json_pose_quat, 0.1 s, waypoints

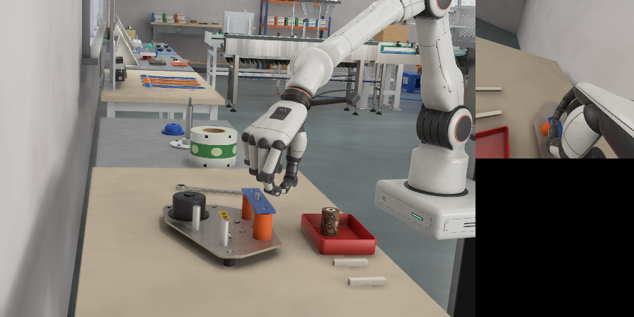R 652 272 964, 3 4 -100, 81 59 5, 3, tips 24 47 154, 26 80 156, 9 64 90, -14 61 80, -31 59 73. Base. Camera 1187 1467 1347, -34 -91 -23, -94 33 6
{"arm": {"position": [0.652, 0.272, 0.964], "rotation": [0.002, 0.454, 0.891, 0.024], "gripper": 0.003, "thumb": [0.024, 0.047, 0.154], "index": [0.026, 0.080, 0.156], "middle": [0.009, 0.064, 0.090], "ring": [-0.014, 0.061, 0.080], "little": [-0.031, 0.059, 0.073]}, "base": [0.000, 0.000, 0.000]}

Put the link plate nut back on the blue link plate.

{"arm": {"position": [0.660, 0.245, 0.967], "rotation": [0.005, 0.481, 0.877, 0.017], "gripper": 0.001, "thumb": [0.025, 0.054, 0.152], "index": [0.027, 0.074, 0.153], "middle": [0.009, 0.063, 0.090], "ring": [-0.014, 0.062, 0.079]}}
